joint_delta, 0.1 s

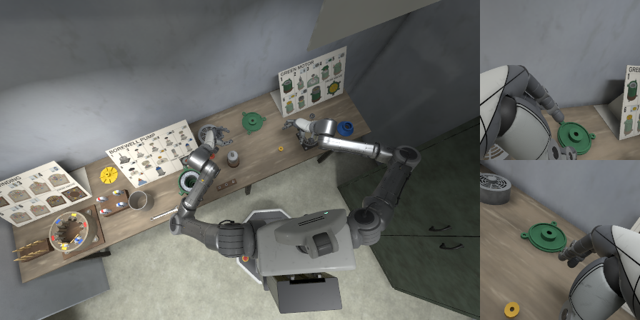R joints 54 58 -70 118 54 -44 48, 590 -104 152, -15 21 -97, 81 59 0, 104, tips 9 -10 133, 26 112 135, 7 112 136, -11 43 71. L joints 9 41 -2 139 46 -72 74, 553 238 289, 19 -74 -64, -97 -26 0, 21, tips 14 -25 134, 17 -77 135, 7 -47 80, -11 -44 71. Torso joints 812. Base. Camera 97 202 1436, 28 -1 -96, -7 -100 -1

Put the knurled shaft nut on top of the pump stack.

R521454439490461499397499t500500500i500500500m500499500r500500500 L500500501500501500500499t500500500i500501500m500500500r500500500 B500500500
